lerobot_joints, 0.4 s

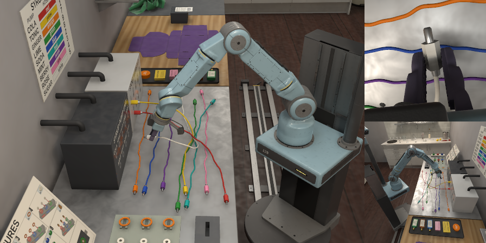R joints 37 37 7 101 -29 22 23, 563 -329 81, 32 -27 -91, -64 -77 0, 16. Torso joints 516. Base. Camera 1356 788 1128, -53 -62 -58, -74 67 -3
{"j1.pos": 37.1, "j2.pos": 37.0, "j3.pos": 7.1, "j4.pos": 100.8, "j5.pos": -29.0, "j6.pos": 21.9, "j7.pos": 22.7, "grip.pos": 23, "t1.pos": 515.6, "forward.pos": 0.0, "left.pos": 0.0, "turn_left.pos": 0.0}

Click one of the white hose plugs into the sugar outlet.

{"j1.pos": 36.5, "j2.pos": 42.3, "j3.pos": 4.2, "j4.pos": 93.2, "j5.pos": -28.4, "j6.pos": 24.4, "j7.pos": 24.3, "grip.pos": 1, "t1.pos": 515.7, "forward.pos": -0.1, "left.pos": -0.1, "turn_left.pos": 0.0}
